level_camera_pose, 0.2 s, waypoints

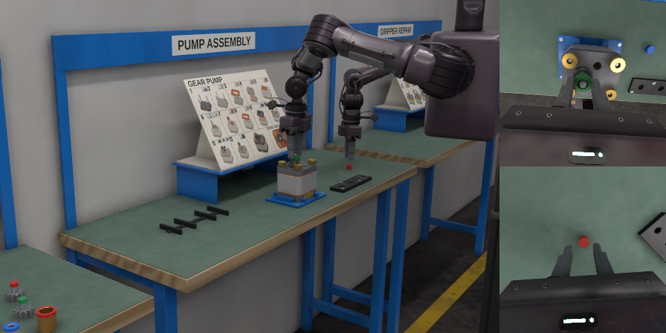R 375 539 2207, -1 100 0, 14 0 -99, 33. L 142 443 1837, -1 100 0, 61 0 79, 28. Base. Camera 1444, 0 26 97, 100 -1 0
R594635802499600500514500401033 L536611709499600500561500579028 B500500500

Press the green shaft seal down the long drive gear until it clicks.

R594635802499600500513500401033 L536614709500600500561500579017
